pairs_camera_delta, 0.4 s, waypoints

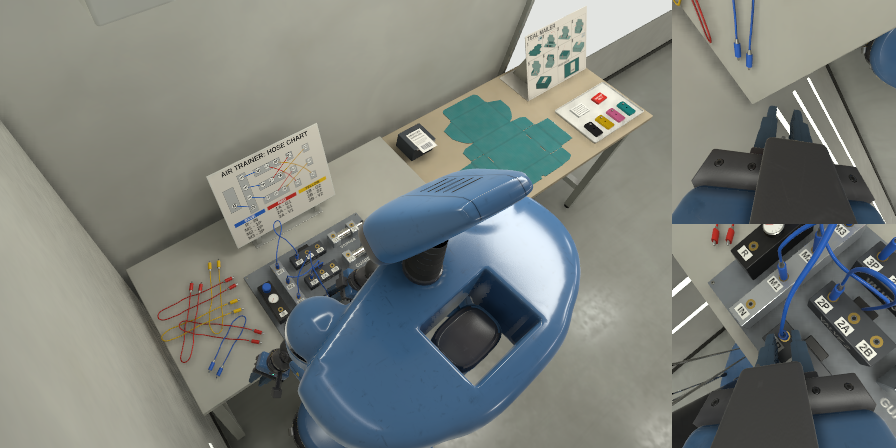R -16 244 1645, -64 46 62, -9 -84 53, 22. L -237 467 1462, -54 56 63, 83 45 31, 22. Base. Camera 1586, 4 -53 -85

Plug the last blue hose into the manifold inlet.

R: position x=+33 y=-37 z=-58 rotation rx=-9.6 ry=-1.7 rz=+1.8 | L: position x=+0 y=+0 z=+0 | base forward=+0 left=+0 turn_left=+0.0
